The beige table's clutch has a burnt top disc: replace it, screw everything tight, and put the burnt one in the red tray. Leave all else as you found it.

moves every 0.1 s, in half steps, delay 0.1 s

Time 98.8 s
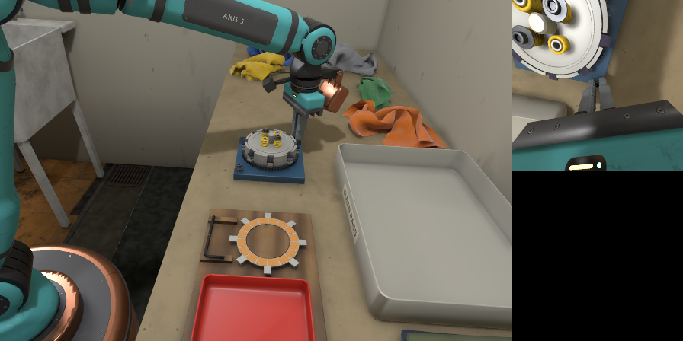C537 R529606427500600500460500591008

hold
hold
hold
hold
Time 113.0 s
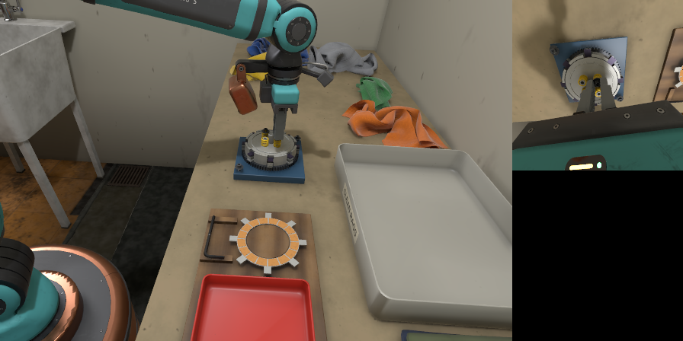C537 R515593408500600500508500400018

R498498500500622500500
R498498498500634500500
R499498498500638500500
R499498498500638500500
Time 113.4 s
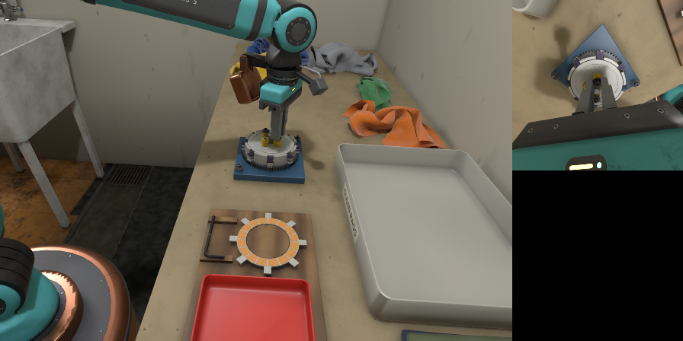C537 R515593408500600500443500418014

R499498498500638500500
R497498500500638500500
R498498499500640500500
R498496499501640498500
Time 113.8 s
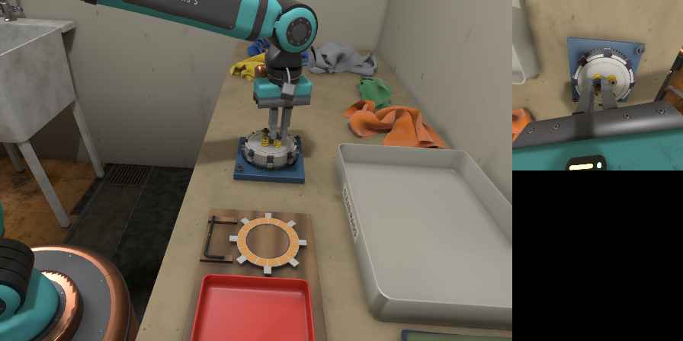C537 R515594407500600500401500485014

R498496500500638498500
R498496500500638498500
R498498501500638500500
R499498498500638500500
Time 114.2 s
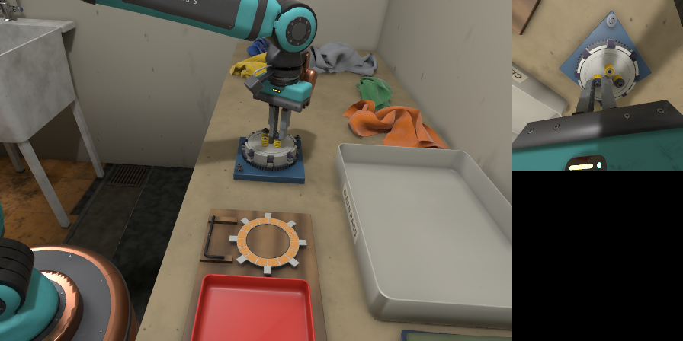C537 R515593408500600500421500561014

R499498499500638500500
R498498499500638500500
R497498501500638500500
R498498500500638500500
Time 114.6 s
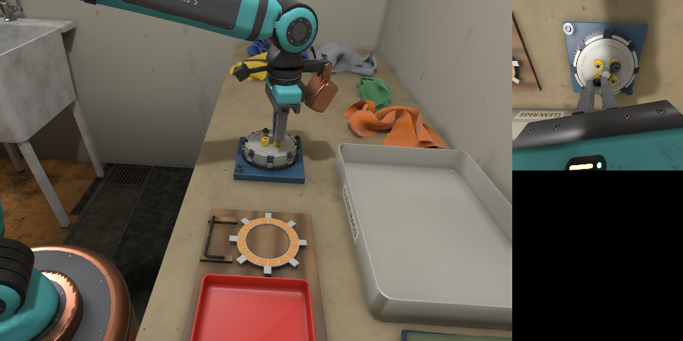C537 R515593407500600500490500600014

R498498500498638500500
R498498498498640500500
R498498501500640500500
R500496500499638498500
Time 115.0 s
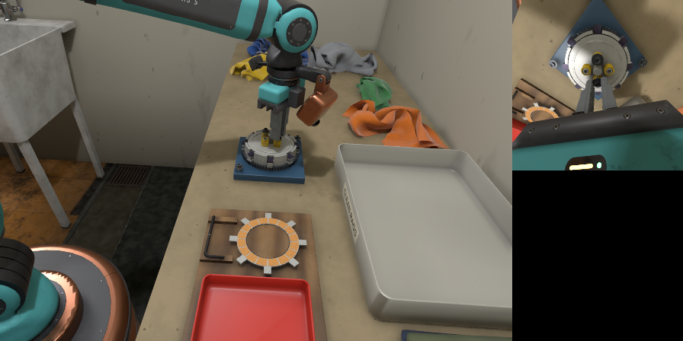C537 R515594407500600500573500568014

R499496499499638499500
R498496499500638500500
R498498499500636500500
R498498500500626500500
